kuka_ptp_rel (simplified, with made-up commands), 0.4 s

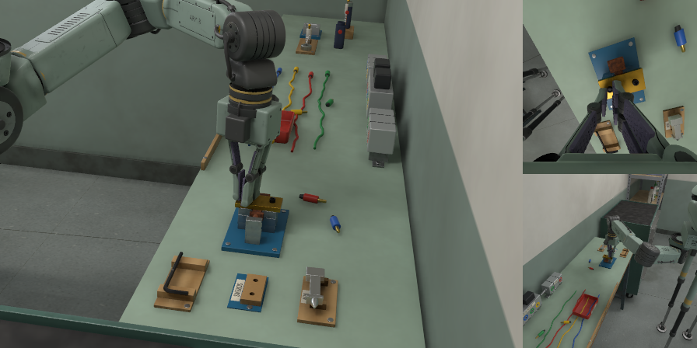R joints -62 109 78 115 -113 -92 57, 646 1 73, 0 0 -100, 92 -38 0, 8. Torso joints 569. Base. Camera 691 -896 543, -2 90 -44, 100 5 6

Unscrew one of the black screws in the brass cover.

PTP_REL {A1 0.27, A2 0.07, A3 0.30, A4 -0.89, A5 -0.09, A6 0.30, A7 -48.50}
GRIP(0.3)
